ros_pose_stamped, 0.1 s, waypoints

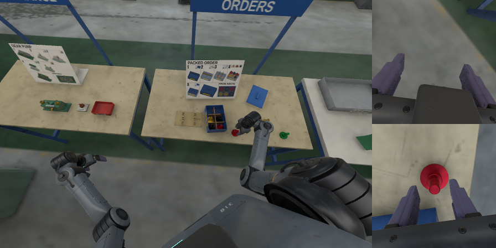R 259 -503 65, -1 0 -100, -88 47 1, 50. L 527 418 135, 0 0 -100, 0 -100 0, 94. Base. Camera 208 -28 925, 31 -18 -93, -51 -86 0
right_pose: {position: {x: 0.2589, y: -0.5025, z: 0.0651}, orientation: {x: 0.515, y: -0.857, z: -0.002, w: 0.003}}
right_gripper: {position: 0.0498}
left_pose: {position: {x: 0.5274, y: 0.4181, z: 0.1351}, orientation: {x: 1.000, y: 0.000, z: 0.000, w: 0.000}}
left_gripper: {position: 0.0940}
base: {forward: 0.0000, left: 0.0000, turn_left: 0.000}

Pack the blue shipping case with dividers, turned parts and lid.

right_pose: {position: {x: 0.2589, y: -0.5025, z: 0.0491}, orientation: {x: 0.515, y: -0.857, z: 0.000, w: 0.002}}
right_gripper: {position: 0.0098}
left_pose: {position: {x: 0.5273, y: 0.4180, z: 0.1349}, orientation: {x: 1.000, y: 0.000, z: 0.000, w: 0.000}}
